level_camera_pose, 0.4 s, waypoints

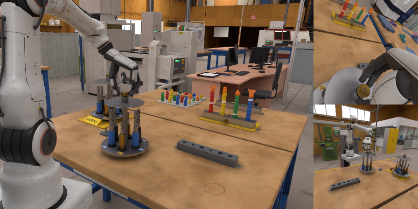R -135 259 1082, -1 100 -2, 97 1 23, 39, tips 21 36 176, 34 97 178, 8 96 177, -14 59 91, -31 56 83. Base. Camera 539, 1 28 96, 100 -3 0
R466565521499600498597501523039t500500500i500500500m500500500r500500500l500500500 B500500500

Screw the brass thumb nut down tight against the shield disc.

R467565521499600499566501575039i499499500r500498503l501500502
